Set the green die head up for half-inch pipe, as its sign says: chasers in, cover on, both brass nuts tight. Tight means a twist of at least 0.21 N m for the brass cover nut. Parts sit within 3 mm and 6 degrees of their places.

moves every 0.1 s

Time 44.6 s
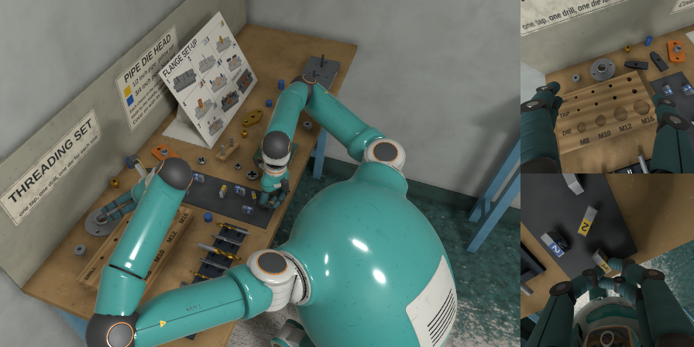C548 R506736438500600500574500567000t500489646i512509645m488494634e530687508 L422692408443574535565514575126t500575645i512426647m488426647e434676321

Rt500512494
hold
R500499500
R500495500
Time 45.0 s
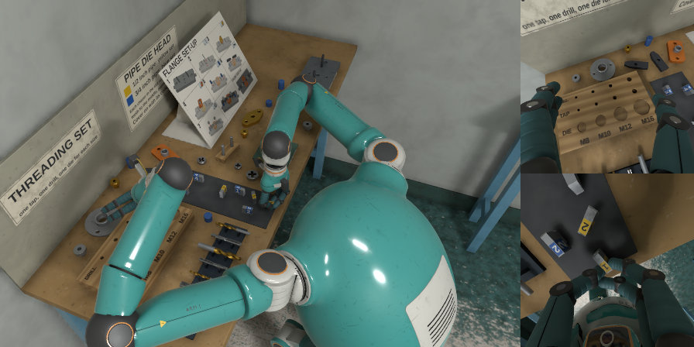C548 R506736438500600500574500567000t500490645i512509645m488494634e530687508 L422692408443574535565514575126t500575645i512426647m488426647e434676321

R500489501500501500500
R500480505500506500500
R499471510500513500500
R498463519500524500500e521474508
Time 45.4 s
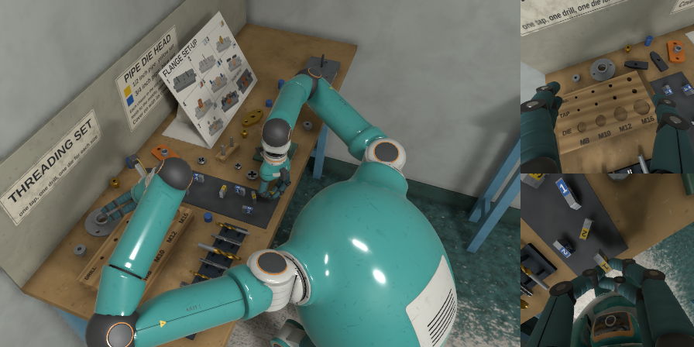C548 R506726441500600500583500556000t500490645i512509645m488494634e532682509 L422692408443574535565514575126t500575645i512426647m488426647e434676321

R497460527500535500500e529471511
R496466533500542500500e532477512
R496475534500544500500e531483511
R496486535500545499500e529489510
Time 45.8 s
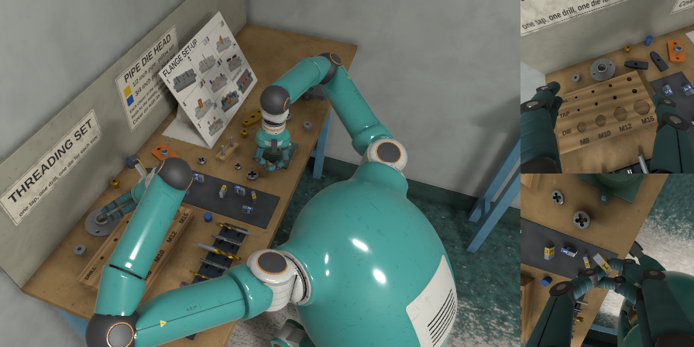C548 R504712455500600500600500496000t500490645i512509645m488494634e546672514 L422692408443574535565514575126t500575645i512426647m488426647e434676321

R495494535500545499500e528493510
R495499535500545500500e525496508
R495499535501545500500e522498507
R495500535501545500500e521498506
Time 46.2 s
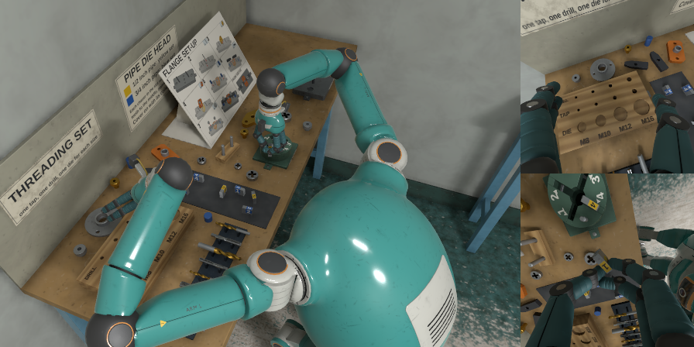C548 R503712471500600500575500434000t500490645i512509645m488494634e557670518 L422692408443574535565514575126t500575645i512426647m488426647e434676321

R495500535500545500500e520498505
R495500535500545500500e518498504
R496501534500544500500e515499503
R496505532500542500500e513502503
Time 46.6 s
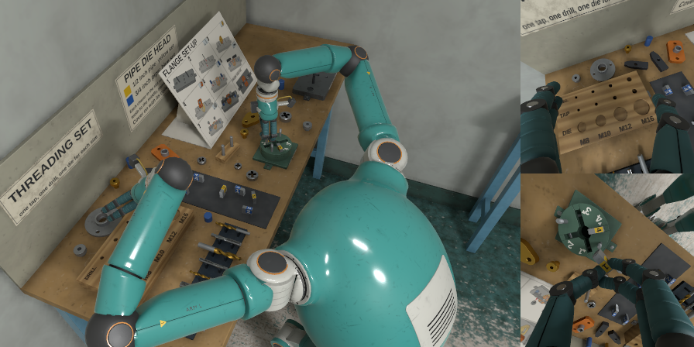C548 R501712486500600500517500401000t500490645i512509645m488494634e565669520 L422692408443574535565514575126t500575645i512426647m488426647e434676321

R496511530500539500500e510504503
R497517522500528500500e506506503
R498520513501517500500e504506503
R499520505501508500500
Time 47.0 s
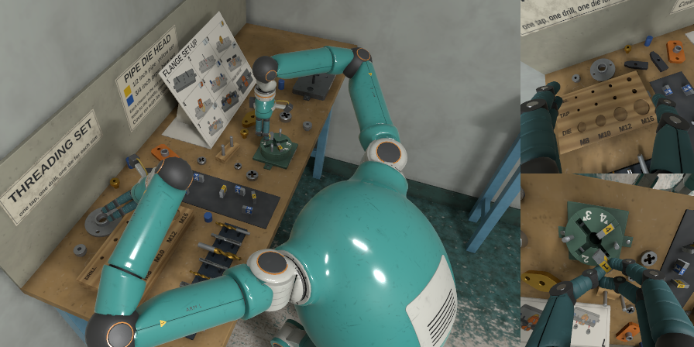C548 R500720495500600500480500402000t500490645i512509645m488494634e569672521 L422692408443574535565514575126t500575645i512426647m488426647e434676321

R500517501
R500512500
R500507500
R500503500
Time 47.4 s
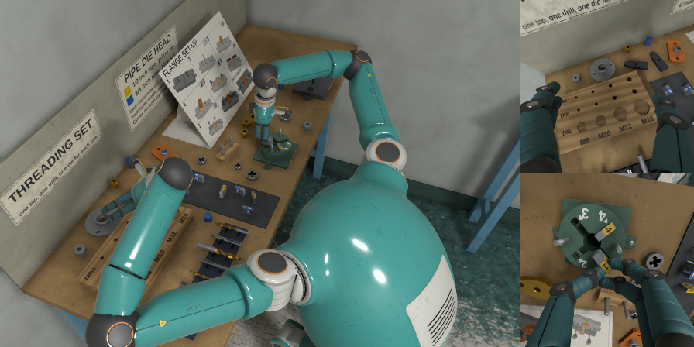C548 R500724495500600500480500402000t500490645i512509645m488494634e569674522 L422692408443574535565514575126t500575645i512426647m488426647e434676321

hold
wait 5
R500500500500501499500
R501501500500502498500
R501503501501502498500
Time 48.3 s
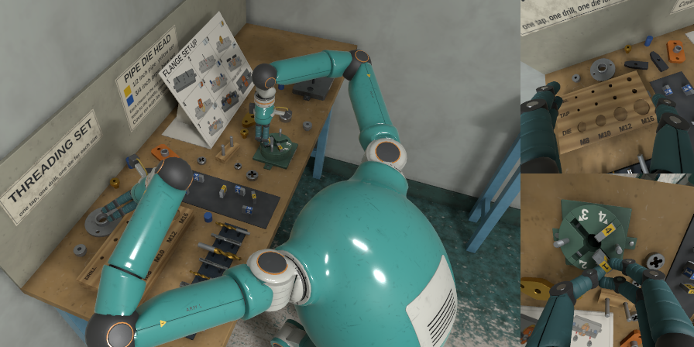C548 R500725495501600500478501402000t500490645i512509645m488494634e569674522 L422692408443574535565514575126t500575645i512426647m488426647e434676321

R501504501501501498500
R501505500
R500506500
R500506500
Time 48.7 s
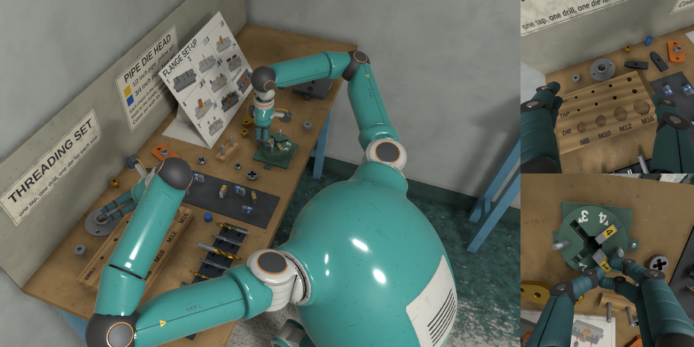C548 R500727495503600501477502403000t500490645i512509645m488494634e568675522 L422692408443574535565514575126t500575645i512426647m488426647e434676321

R499505499
R499504499
hold
R500501500
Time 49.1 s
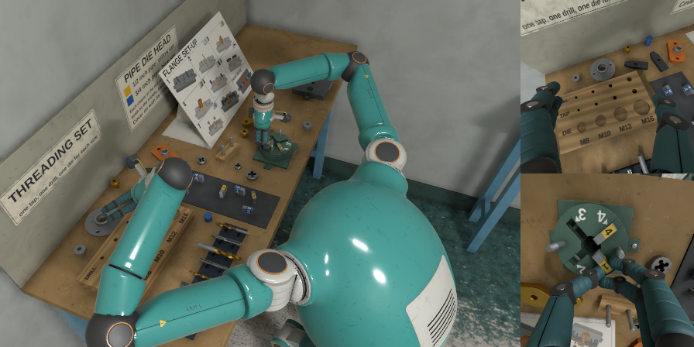C548 R500729495503600501477502403000t500490645i512509645m488494634e568676522 L422692408443574535565514575126t500575645i512426647m488426647e434676321

hold
hold
Rt500496499i500503500
hold
Rt500496499i500503500
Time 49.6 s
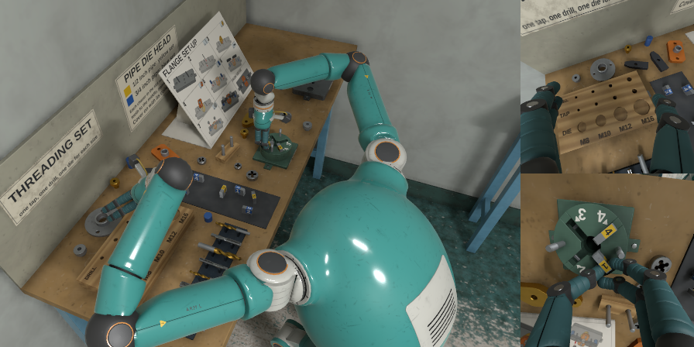C548 R500729495503600501477502403000t500486645i512511645m488493634e568676522 L422692408443574535565514575126t500575645i512426647m488426647e434676321

Rt500496500i500504499
Ri500503501
hold
Rt500499501
hold
Rt500500501
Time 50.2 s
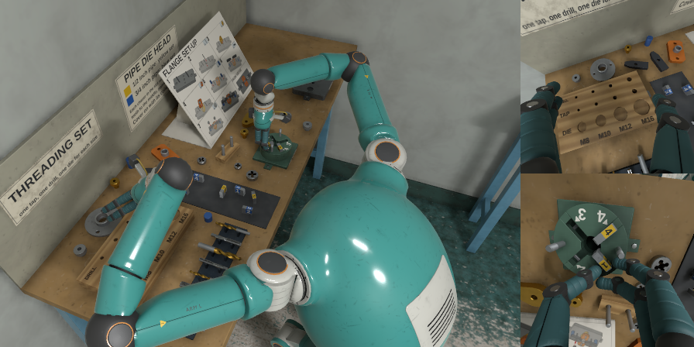C548 R500729495503600501477502403003t500483646i512515646m488492633e568676522 L422692408443574535565514575126t500575645i512426647m488426647e434676321

Rt500500501
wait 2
R500496500
R500490499t500500499
R499478495500496500500t500500499
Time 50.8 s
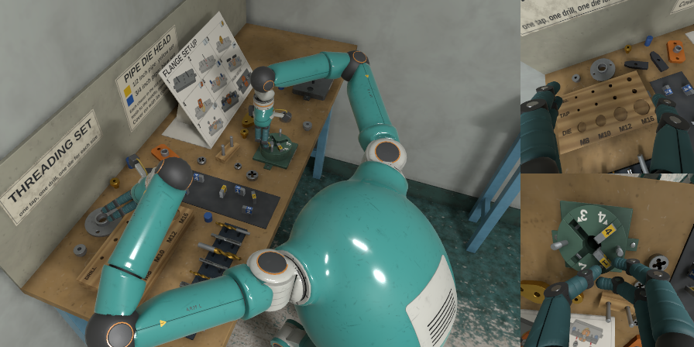C548 R500725495503600501478502402003t500483646i512515646m488492633e568675522 L422692408443574535565514575126t500575645i512426647m488426647e434676321

R498469487500490500500
R496468475499479500500e485484491
R494473463499469500500e478485489
R492483453499462501500e472491489
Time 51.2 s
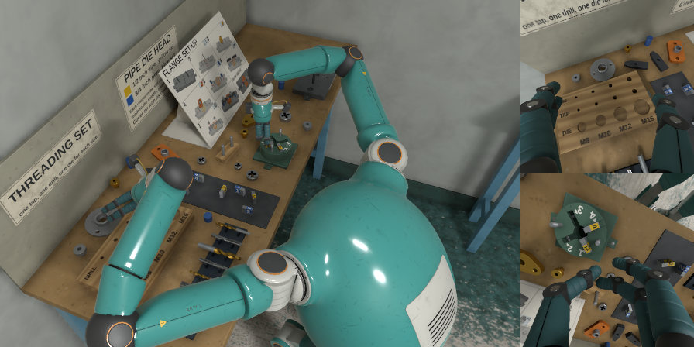C548 R498713482502600501514501401003t500483645i512515646m488492633e561669519 L422692408443574535565514575126t500575645i512426647m488426647e434676321

R492493448499457501500e466496487
R491499446499455501500e463499485
R491504446499456500500e462502484
R492515451499459500500e463509485
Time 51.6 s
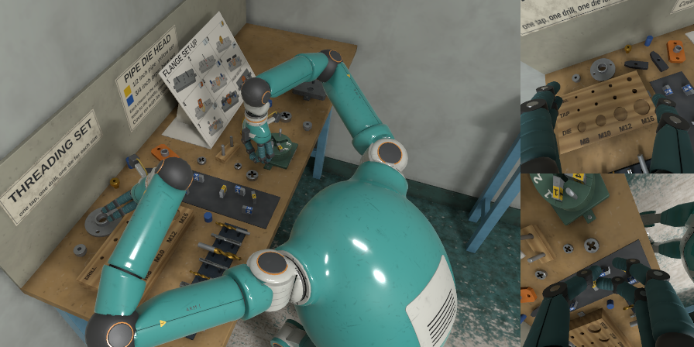C548 R493713458501600501572500431003t500483645i512515646m488492633e545668512 L422692408443574535565514575126t500575645i512426647m488426647e434676321

R493526458498465501500e468514487
R494531470498475501500
R496529482499485501500
R499521491500493500500
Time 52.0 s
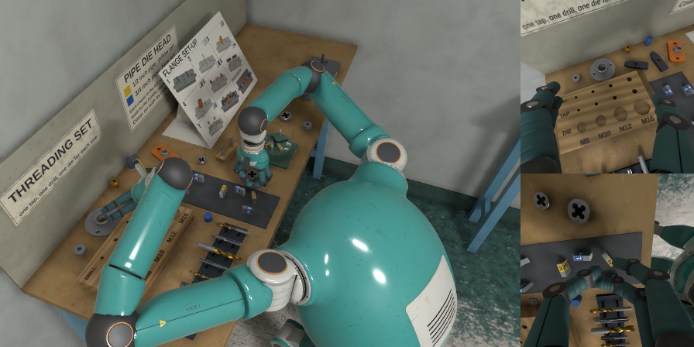C548 R491726447500600500591500459003t500483645i512515646m488492633e534675508 L422692408443574535565514575126t500575645i512426647m488426647e434676321

R500512497500498500500
R500506500
R500502501
hold
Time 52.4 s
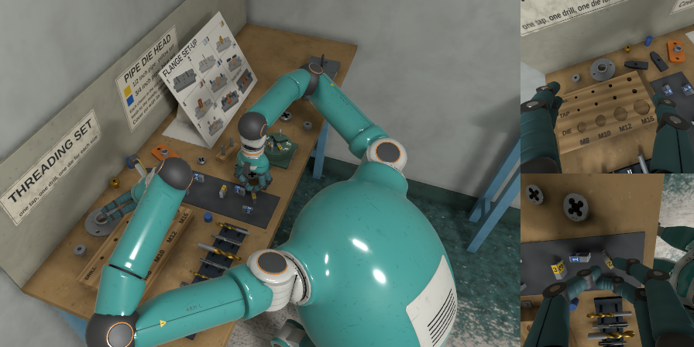C548 R491728447500600500591500459003t500483645i512515646m488492633e533677508 L422692408443574535565514575126t500575645i512426647m488426647e434676321

hold
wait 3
R500502500
R500506500
R500510500500499500500
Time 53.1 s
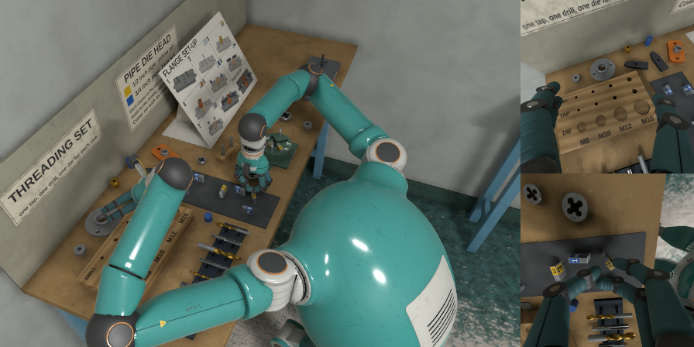C548 R491730447500600500591500459003t500483645i512515646m488492633e533678508 L422692408443574535565514575126t500575645i512426647m488426647e434676321

R500513499
R500513499
R500512500
R500509500
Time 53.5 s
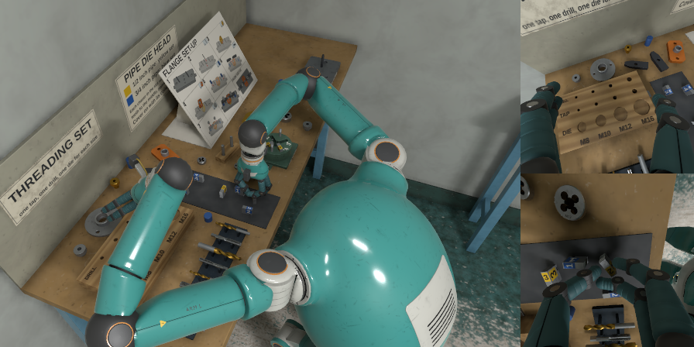C548 R491735447500600500592500460003t500483645i512515646m488492633e532681509 L422692408443574535565514575126t500575645i512426647m488426647e434676321

R500506500
hold
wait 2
R500500500t500506500i500494499
hold
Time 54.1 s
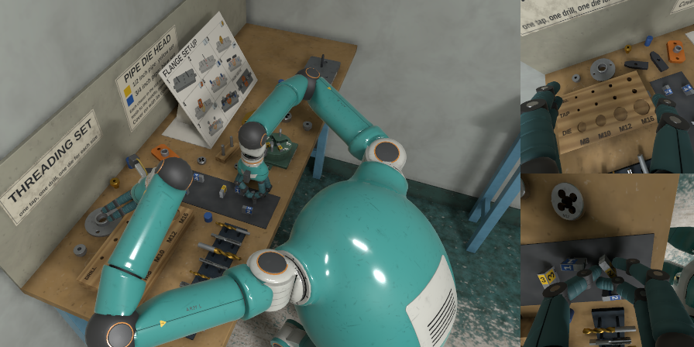C548 R491736446500600500592500460002t500484645i512514646m488492633e532682509 L422692408443574535565514575126t500575645i512426647m488426647e434676321

Rt500506500i500494499
Rt500508498i500494498
Rt500508498i500494498
Ri500493497
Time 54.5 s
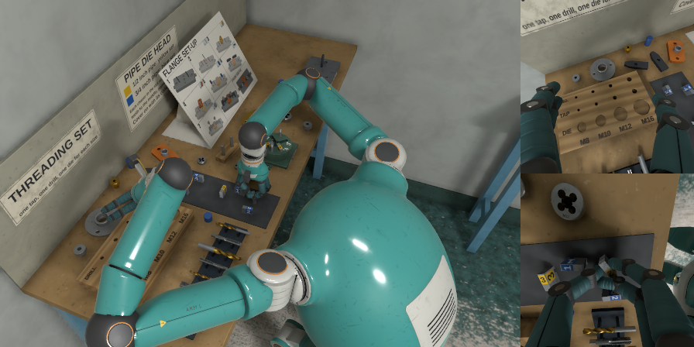C548 R491736446500600500592500460000t500488646i512509645m488494634e532682509 L422692408443574535565514575126t500575645i512426647m488426647e434676321

Rt500510497
Rt500511495
Rt500512494
Rt500512494
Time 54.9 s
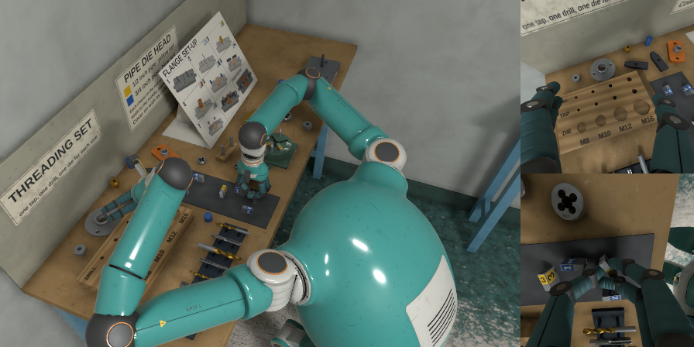C548 R491736447500600500592500460000t500489646i512509645m488494634e532682509 L422692408443574535565514575126t500575645i512426647m488426647e434676321

Rt500512494
hold
R500499500
R500496500
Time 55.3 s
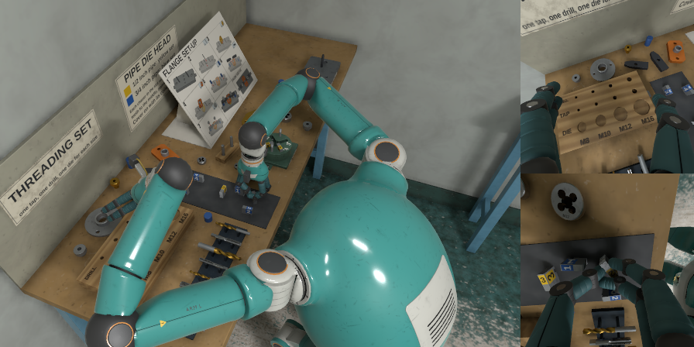C548 R491736446500600500592500460000t500490645i512510645m488495635e532682509 L422692408443574535565514575126t500575645i512426647m488426647e434676321

R500490501e502492499
R501482503500504500500e506485500
R503474507500511500500
R504468515500521500500
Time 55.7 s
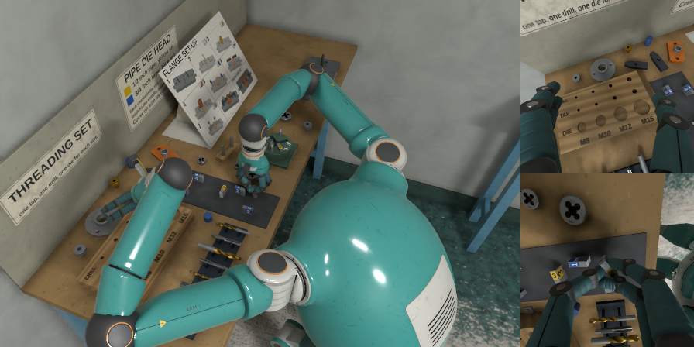C548 R492728448500600500588500453000t500490645i512510645m488495635e535676509 L422692408443574535565514575126t500575645i512426647m488426647e434676321

R506465522500531500500
R507467526500538500500
R508472528500541499500e528480507
R508481529500542499500
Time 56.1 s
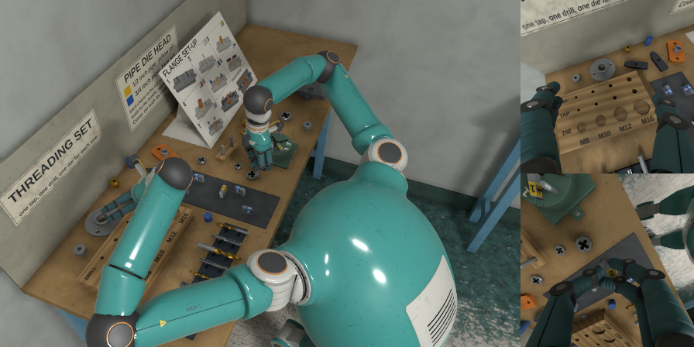C548 R495714459500600500552500414000t500490645i512510645m488495635e546668512 L422692408443574535565514575126t500575645i512426647m488426647e434676321

R507489529500543500500
R507496529500543500500
R507499529500543499500e525495507
R508500529500543499500e526495506
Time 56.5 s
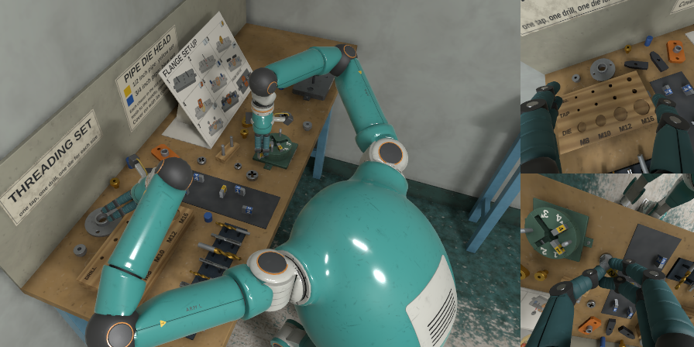C548 R498712472500600500489500401000t500490645i512510645m488495635e557665516 L422692408443574535565514575126t500575645i512426647m488426647e434676321

R508500529501542500500e524497505
R507500529501542500500e522499505
R507499529500543500500e521499504
R507500529500543500500e521500504
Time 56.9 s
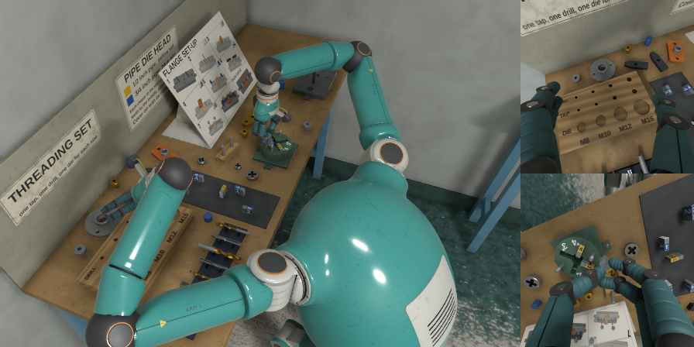C548 R502711484500600500432500427000t500490645i512510645m488495635e568665518 L422692408443574535565514575126t500575645i512426647m488426647e434676321

R508500529500543500500e520500503
R507500529500543500500e518500502
R507502528500542500500e517501502
R507508526500538500500e515503502
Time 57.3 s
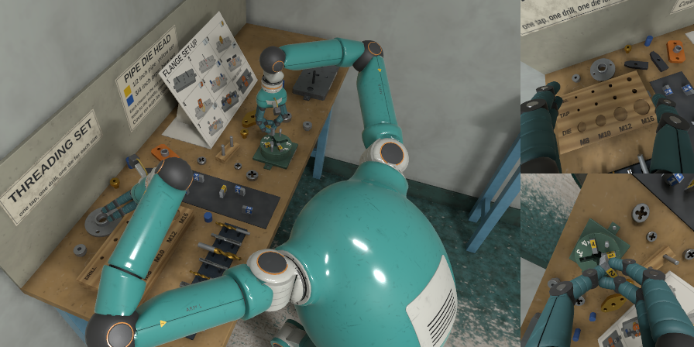C548 R505712497500600500401500483000t500490645i512510645m488495634e576665519 L422692408443574535565514575126t500575645i512426647m488426647e434676321

R506513523500533500500
R504517515500523500500
R502519508500513500500
R500518503500506500500
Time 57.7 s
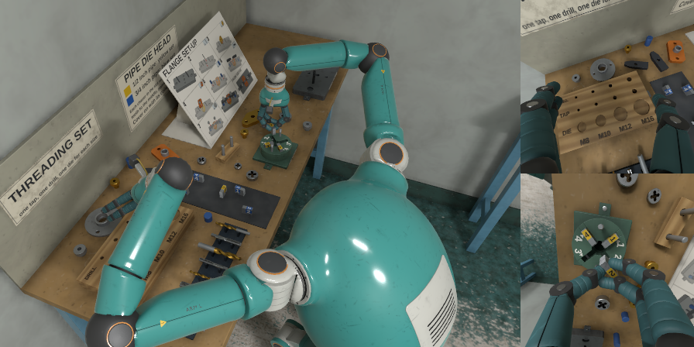C548 R507719504500600500402500519000t500490645i512510645m488495634e580668520 L422692408443574535565514575126t500575645i512426647m488426647e434676321

R500515501
R500511500
R500507500
R500503500
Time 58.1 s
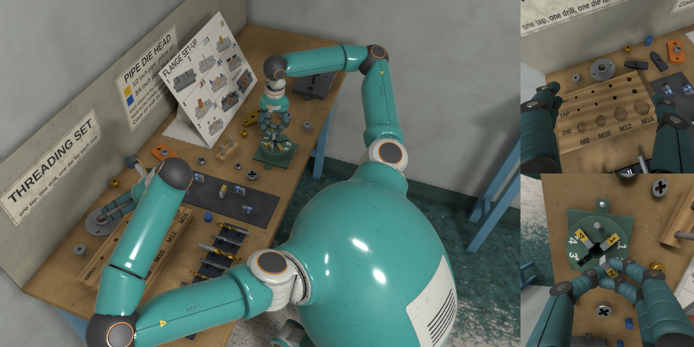C548 R507724505500600500402500521000t500490645i512510645m488495634e580670521 L422692408443574535565514575126t500575645i512426647m488426647e434676321

hold
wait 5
R501500500
R502501500501500501500
R502503500501500502500
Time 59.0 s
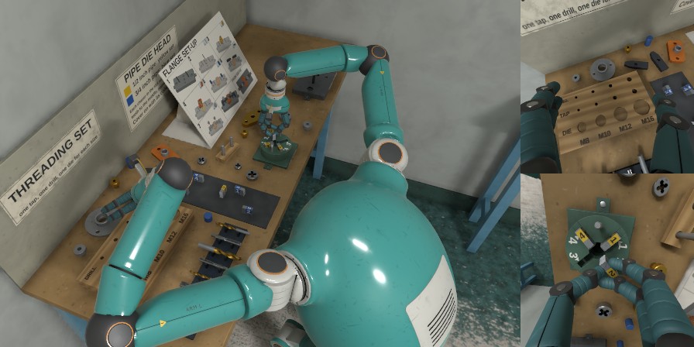C548 R508725505499600501402499521000t500490645i512510645m488495634e581670521 L422692408443574535565514575126t500575645i512426647m488426647e434676321

R502504500500500502500
R502505500500500502500
R501506500
R500506500
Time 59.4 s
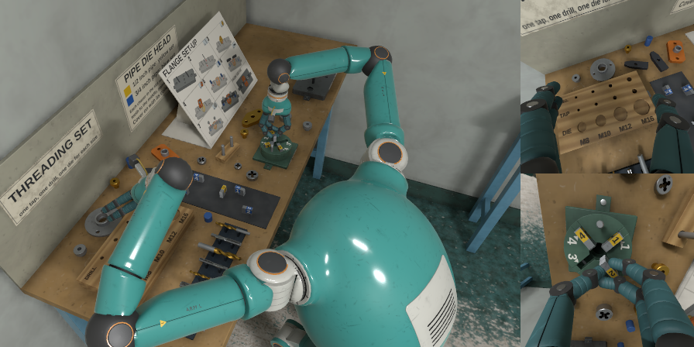C548 R508727505496600501402496521000t500490645i512510645m488495634e583671522 L422692408443574535565514575126t500575645i512426647m488426647e434676321

R499505500
R499504500
R500503500
hold
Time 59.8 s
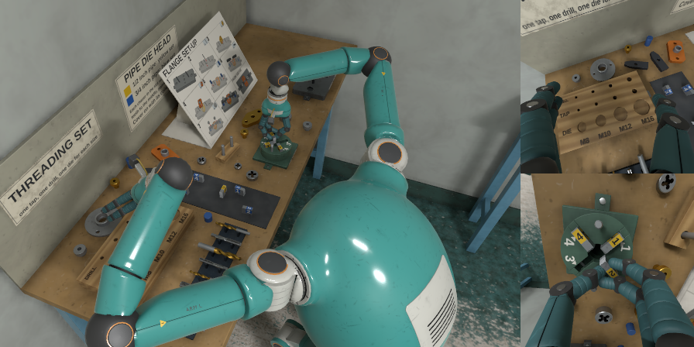C548 R508728505496600501402496521000t500490645i512510645m488495634e583671522 L422692408443574535565514575126t500575645i512426647m488426647e434676321

Rt500508496
hold
hold
Rt500496499i500503500
hold
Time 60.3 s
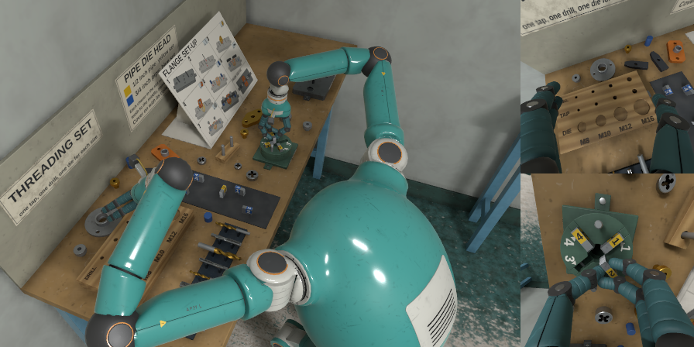C548 R508729505496600501402496521000t500488645i512511645m488494634e583671522 L422692408443574535565514575126t500575645i512426647m488426647e434676321

Rt500496499i500503500
Rt500496500i500504499
Rt500497501i500503501
Ri500502501
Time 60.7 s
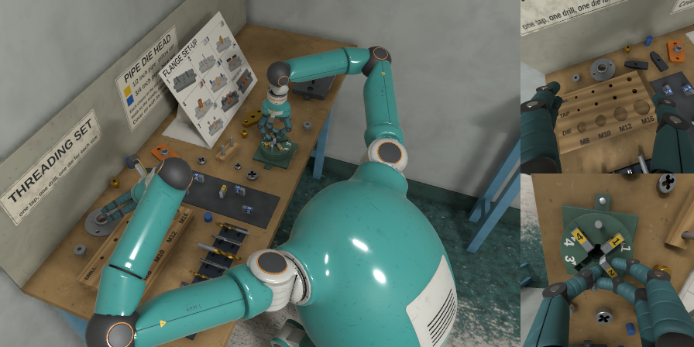C548 R508729505497600501402496521002t500484644i512515646m488492633e583671522 L422692408443574535565514575126t500575645i512426647m488426647e434676321

Rt500497502
Rt500496503
hold
Rt500495502
hold
Rt500494501
Rt500494500
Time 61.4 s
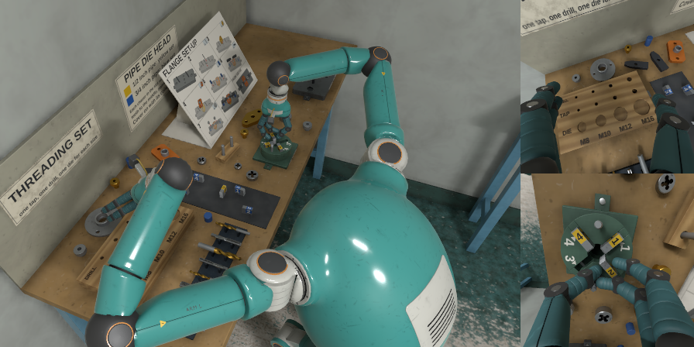C548 R508728505496600501402496521003t500483646i512515646m488492633e583671522 L422692408443574535565514575126t500575645i512426647m488426647e434676321

R501498500
R500491500
R497480497500502500500t500501499
R493471491500504500500t500504500m500499499e491486495
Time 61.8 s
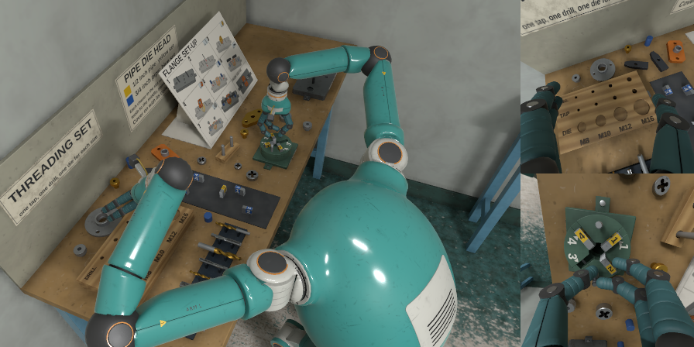C548 R508724504497600501402497522008t500479645i512515646m488492633e582670521 L422692408443574535565514575126t500575645i512426647m488426647e434676321

R486468481500508500500e481481492
R478471471500512499500
R471481462499515499500
R466491456499518499500
